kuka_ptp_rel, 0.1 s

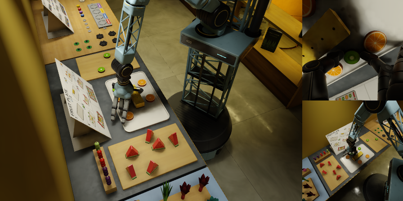R joints 20 45 2 118 -2 16 -37, 600 -171 33, 2 1 -100, 93 36 2, 40, tips 0 -34 175, 30 118 163, 0 29 178, -30 114 165. Torso joints 576. Base. Camera 1249 510 1129, -52 -41 -75, -61 79 0

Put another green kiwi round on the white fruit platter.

PTP_REL {A1 0.50, A2 -1.42, A3 0.17, A4 0.40, A5 -0.09, A6 1.05, A7 -0.27}
GRIP(45.3)
SET_thumb({thumb_x 0.0, thumb_y -2.8, thumb_z 0.0})
SET_middle({middle_x 0.0, middle_y 2.3, middle_z 0.0})
